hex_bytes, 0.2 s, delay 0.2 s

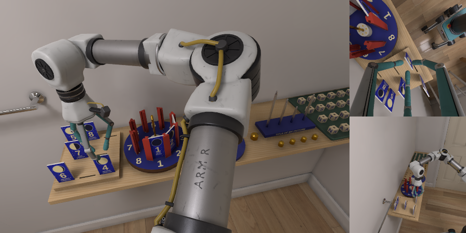R -264 471 423, 0 100 0, -76 0 -65, 29, tips 0 -21 199, 18 10 200, -19 10 199. Base. Camera 592, -4 64 77, 100 7 0

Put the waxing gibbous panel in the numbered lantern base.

7FF80181B800800800EB38008258007D37E68008207EF800800800800
